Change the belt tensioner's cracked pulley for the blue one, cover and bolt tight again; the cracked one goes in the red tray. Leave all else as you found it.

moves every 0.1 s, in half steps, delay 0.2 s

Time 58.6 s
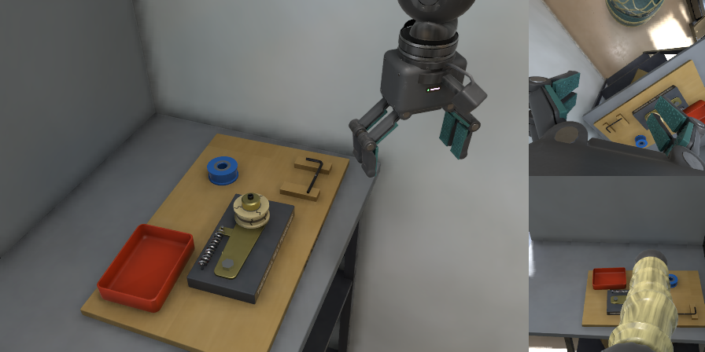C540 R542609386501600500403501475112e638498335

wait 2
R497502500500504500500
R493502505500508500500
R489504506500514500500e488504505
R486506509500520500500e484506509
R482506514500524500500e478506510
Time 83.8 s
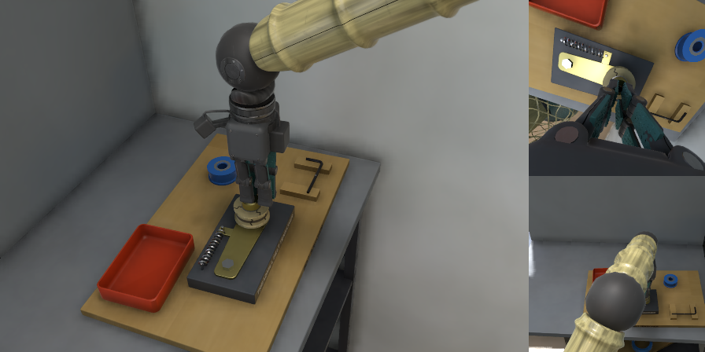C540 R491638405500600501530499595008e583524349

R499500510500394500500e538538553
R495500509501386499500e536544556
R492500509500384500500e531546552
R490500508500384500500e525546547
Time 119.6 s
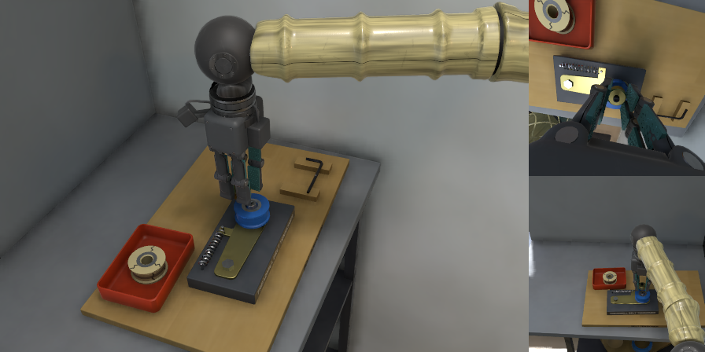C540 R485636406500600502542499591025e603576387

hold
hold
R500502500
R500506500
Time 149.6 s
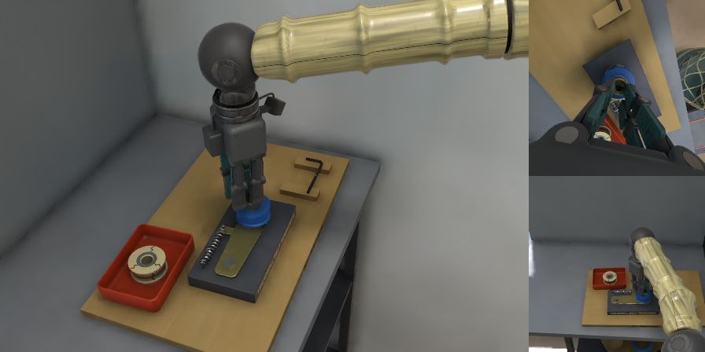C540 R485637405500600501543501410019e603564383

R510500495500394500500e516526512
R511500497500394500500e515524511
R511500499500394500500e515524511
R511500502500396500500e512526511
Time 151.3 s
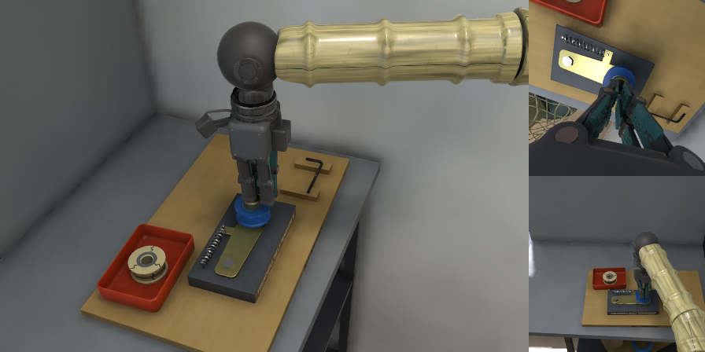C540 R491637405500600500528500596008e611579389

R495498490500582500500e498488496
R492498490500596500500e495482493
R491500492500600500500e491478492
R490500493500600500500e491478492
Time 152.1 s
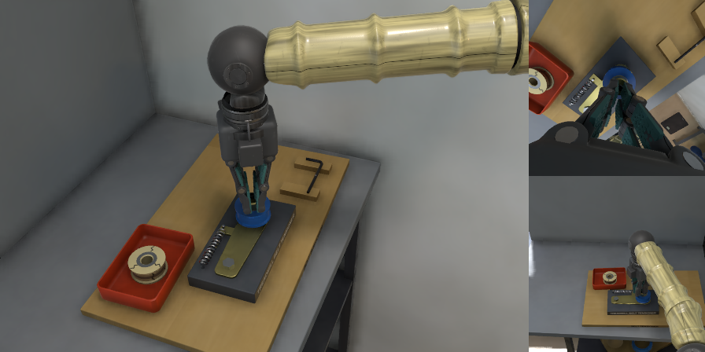C540 R488637403500600500600500504008e608572387

R489498506500606500500e485474487
R490498508500606500500e485476487
R492498509501606501500e487476488
R496498510501608501500e489474488
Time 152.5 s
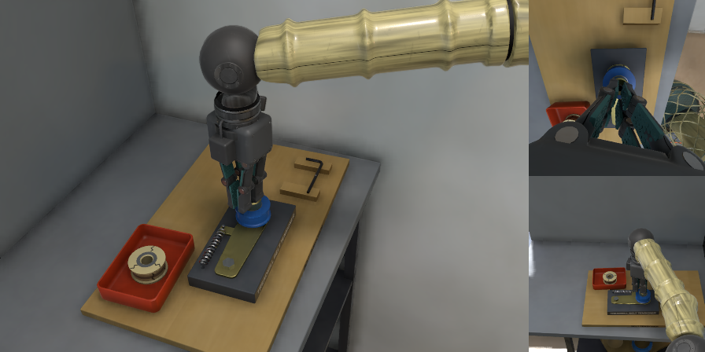C540 R485638404500600500573500432008e604567384

R498498511500610500500e489470485
R501498511500612500500e488468484
R503500511501612499500e488470484
R506500511501612499500e491468484
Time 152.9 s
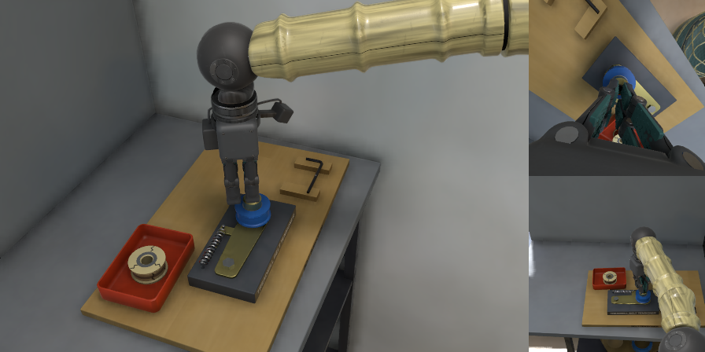C540 R484638406500600500500500400008e601562382

R509500511500614500500e492466482
R510500509500608500500e493468483
R510500507501596499500e493470483
R509500505501582499500e493472483
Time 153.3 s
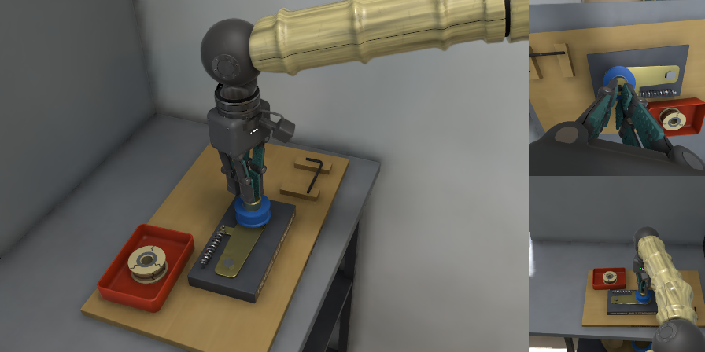C540 R486637409500600500426500432009e600555378

R507500504501566499500e492476485
R506500503500552500500e494482489
R504500501500540500500
R504500501500532500500
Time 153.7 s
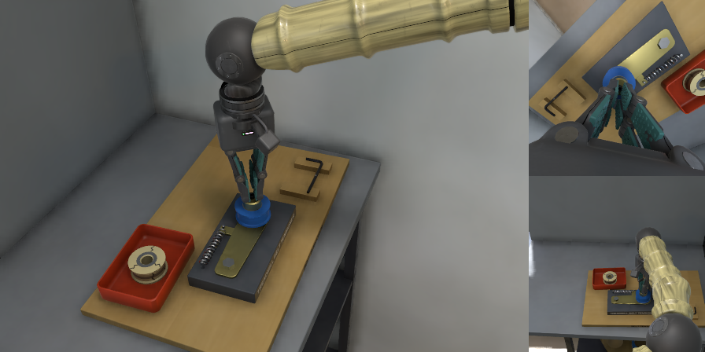C540 R487638409501600501402501482008e599550375

R504500501501524499500
R503500500501516499500
hold
R501500501500504500500
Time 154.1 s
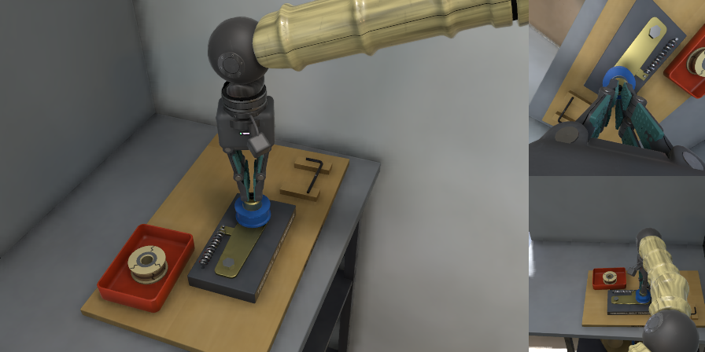C540 R488637410501600501400501503008e598547373

hold
hold
R501500501500502500522
hold
hold
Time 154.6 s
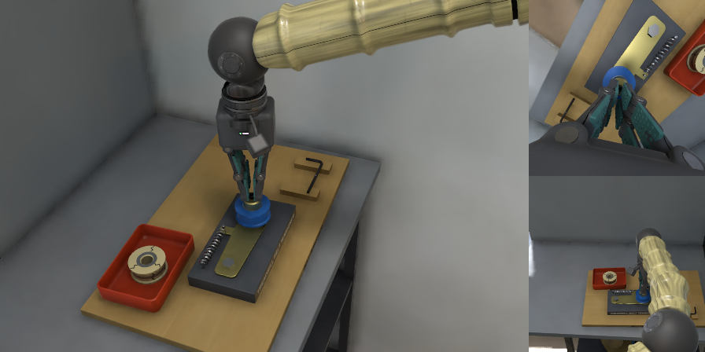C540 R488638410501600501400501505008e598546373

hold
R499496499
R499488499
R501474499500500500540e504494498
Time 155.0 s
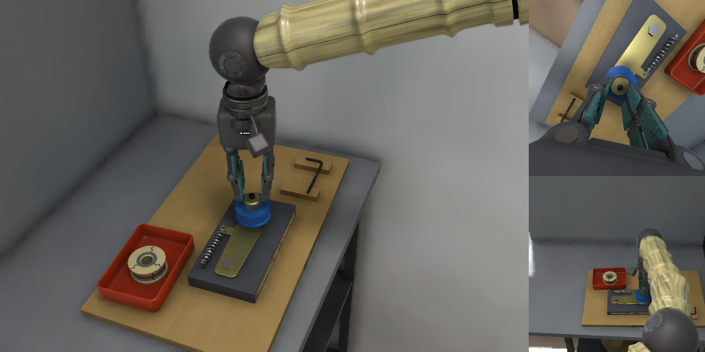C540 R488638410501600501400501505030e598546373

R501460499500500500540e505490497
R500448500500500500540e505482491
R500436500500500500540e504476487
R499438499500500500540e502478489
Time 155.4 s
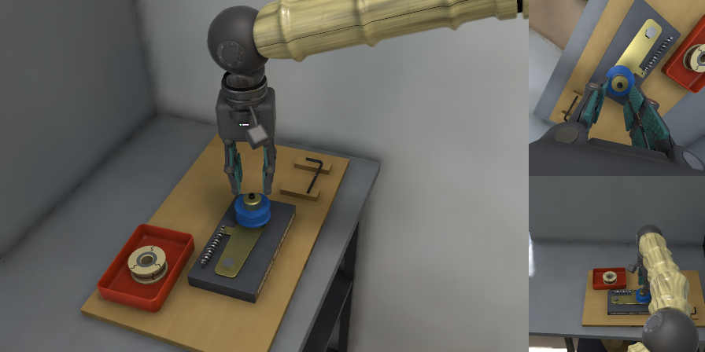C540 R488633410501600501400501506046e599545372

R499452499500500500527e502484491
R500472500
hold
R500498500
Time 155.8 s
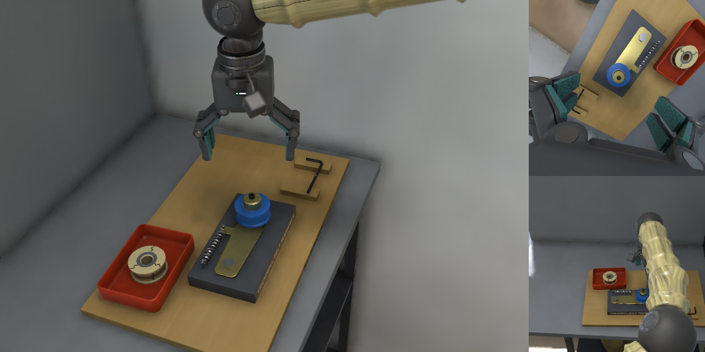C540 R488620409501600501400501506112e600540370

R500500500
hold
hold
hold
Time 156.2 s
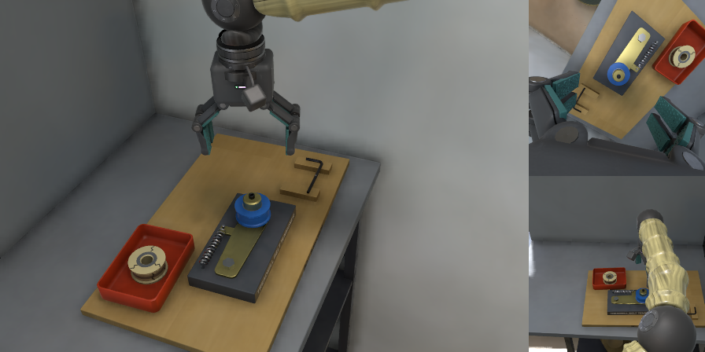C540 R488619410501600501400501506112e600539369

hold
hold
hold
hold
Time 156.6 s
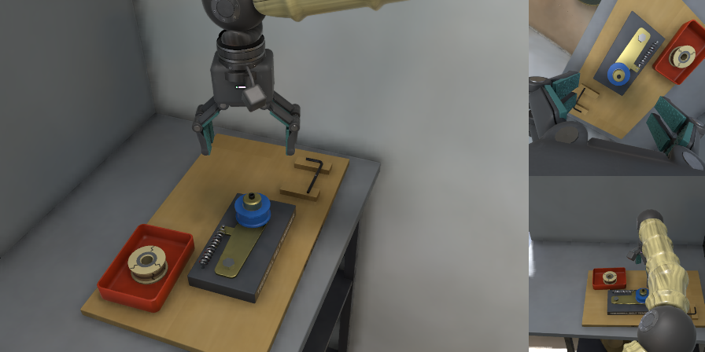C540 R488619410501600501400501506112e600539369

hold
hold
hold
hold
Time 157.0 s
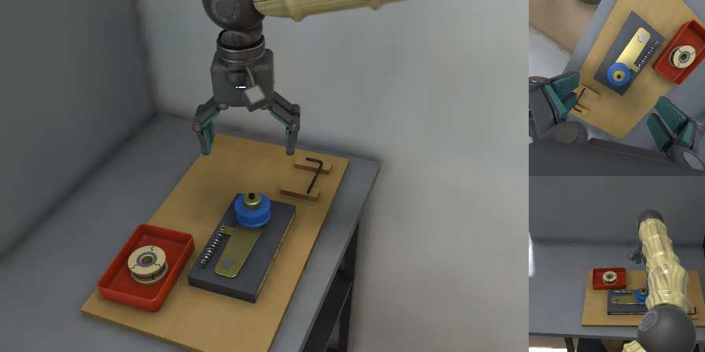C540 R488619410501600501400501506112e600539369

done
